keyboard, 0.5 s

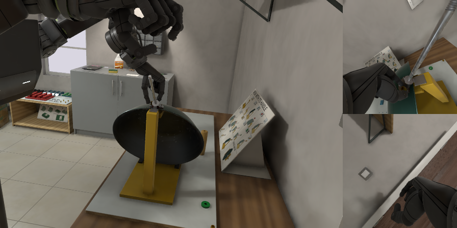R -6 30 355, 63 77 -10, 76 -64 -12, 10, tips 14 23 90, 14 56 92, 5 36 62, -9 34 55, -18 33 50. L -39 221 745, -1 100 -1, -97 -1 -25, 7, tips 12 -26 105, 13 -52 106, 6 -38 53, -8 -34 48, -18 -35 43. Base. Camera 538, 3 33 94, 100 -8 0

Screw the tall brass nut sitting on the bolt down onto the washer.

R> s1 L> q21 x1 thumb 0 0 -1 middle 0 1 7 ring 0 0 4 little 0 1 4
